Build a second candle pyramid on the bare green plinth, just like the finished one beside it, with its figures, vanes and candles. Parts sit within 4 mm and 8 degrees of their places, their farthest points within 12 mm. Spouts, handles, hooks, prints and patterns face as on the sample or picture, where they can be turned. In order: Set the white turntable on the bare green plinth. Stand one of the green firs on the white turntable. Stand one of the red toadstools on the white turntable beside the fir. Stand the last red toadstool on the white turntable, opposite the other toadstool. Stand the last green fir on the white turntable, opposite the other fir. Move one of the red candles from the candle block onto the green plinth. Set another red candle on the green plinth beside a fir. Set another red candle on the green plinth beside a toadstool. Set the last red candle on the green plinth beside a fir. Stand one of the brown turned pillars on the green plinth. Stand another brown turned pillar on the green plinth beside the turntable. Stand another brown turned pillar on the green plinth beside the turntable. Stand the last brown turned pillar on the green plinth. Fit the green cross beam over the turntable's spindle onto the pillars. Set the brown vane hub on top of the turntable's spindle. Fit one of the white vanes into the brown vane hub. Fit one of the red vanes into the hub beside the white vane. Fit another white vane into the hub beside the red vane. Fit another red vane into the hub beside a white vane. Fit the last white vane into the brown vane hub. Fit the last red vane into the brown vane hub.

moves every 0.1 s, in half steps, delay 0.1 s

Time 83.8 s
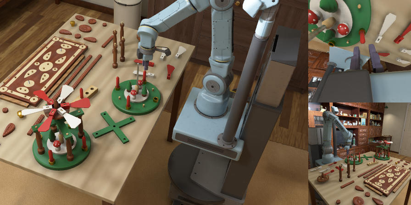C544 R510763578500600500474500597020e576665572

hold
hold
B500499500
B500492500
B500479500
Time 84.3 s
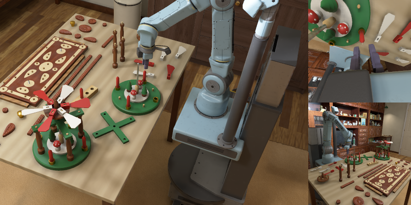C544 R510763578500600500474500597020e577665572

B500465500
B500453500
B500446500
B500444500
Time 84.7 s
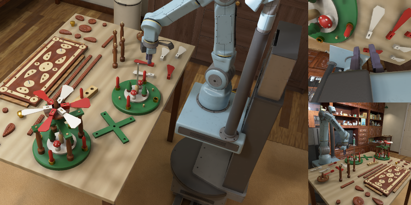C544 R515763591500600500474500597020e581665585

B500448500
B500454500
B500466500
B500480500
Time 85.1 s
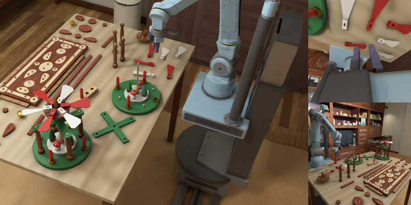C544 R523763613500600500474500597020e589665606

hold
hold
hold
hold
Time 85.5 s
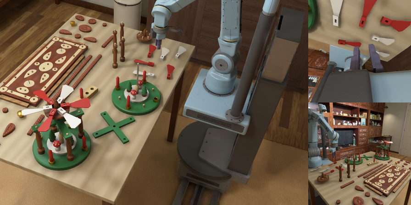C544 R525763617500600500474500597020e591665611

hold
R490500492
R475500480500500500507
R454502462
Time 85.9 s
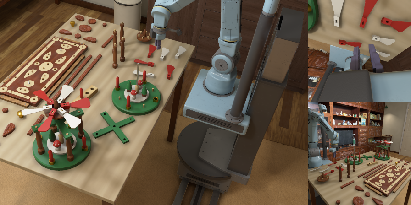C544 R524763616500600500474500597020e591665611

R434506443
R417510431
R405512424499502502500
R399512422499508504500
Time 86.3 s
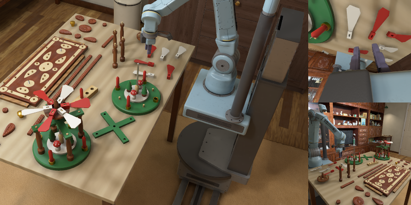C544 R510764605500600500474500597027e578668614

R397512421498514506500
R396510423499516508500
R395508427498518510500
R392504428498520510500
